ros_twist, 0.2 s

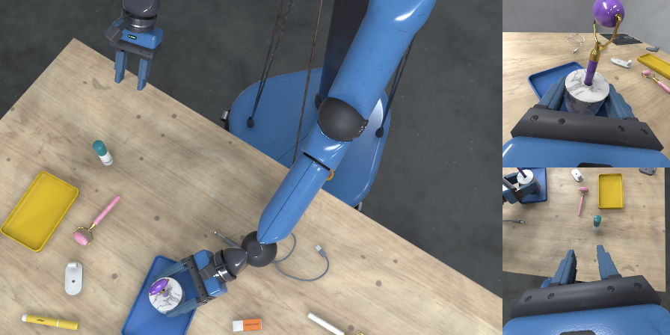R 505 -123 1058, 54 24 -81, 49 -87 7, 40. L 733 246 892, 90 -31 -31, -33 -95 -1, 70. Base. Camera 732 550 2213, -23 -28 -93, -75 66 -2

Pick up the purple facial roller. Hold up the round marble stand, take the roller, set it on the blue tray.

right_twist: {linear: {x: 0.000, y: 0.000, z: 0.000}, angular: {x: 0.00, y: 0.00, z: 0.00}}
right_gripper: {position: 0.040}
left_twist: {linear: {x: 0.000, y: 0.000, z: 0.000}, angular: {x: 0.00, y: 0.00, z: 0.00}}
left_gripper: {position: 0.060}
cmd_vel: {linear: {x: 0.000, y: 0.000}, angular: {z: 0.00}}
